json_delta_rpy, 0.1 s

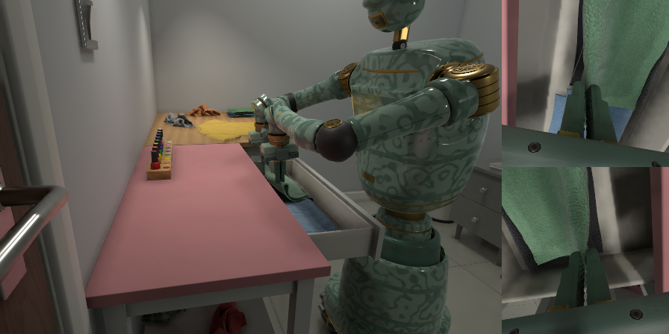R 436 -260 776, -7 0 -100, 100 0 -7, 5. L 434 -74 776, -7 0 -100, -100 -1 7, 5. Base. Camera 732 825 1132, -21 -93 -32, -98 21 2

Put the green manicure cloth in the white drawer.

{"right": {"position": {"x": 3.1, "y": -0.1, "z": -7.8}, "rotation": {"roll": 0.1, "pitch": -0.9, "yaw": 0.0}, "grip": 0.06}, "left": {"position": {"x": 2.5, "y": -0.1, "z": -7.7}, "rotation": {"roll": 0.1, "pitch": -0.9, "yaw": 0.0}, "grip": 0.06}}
